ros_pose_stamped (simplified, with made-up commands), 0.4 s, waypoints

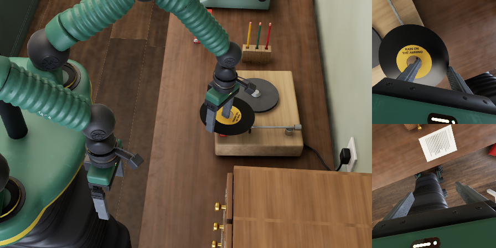R 306 -109 338, 0 0 -100, 0 -100 0, 110. L 502 309 161, -5 -8 -100, -46 -88 9, 71. Camera 613 -745 1417, -13 63 -77, 98 20 0
right_pose: {position: {x: 0.3058, y: -0.1092, z: 0.3385}, orientation: {x: 1.000, y: 0.000, z: -0.001, w: 0.000}}
right_gripper: {position: 0.1100}
left_pose: {position: {x: 0.5019, y: 0.3092, z: 0.1608}, orientation: {x: 0.970, y: -0.238, z: -0.017, w: 0.044}}
left_gripper: {position: 0.0709}

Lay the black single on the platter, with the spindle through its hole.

right_pose: {position: {x: 0.3058, y: -0.1087, z: 0.3385}, orientation: {x: 1.000, y: 0.000, z: 0.000, w: 0.001}}
left_pose: {position: {x: 0.5614, y: 0.4585, z: 0.1564}, orientation: {x: 0.939, y: -0.337, z: -0.025, w: 0.066}}
left_gripper: {position: 0.0672}
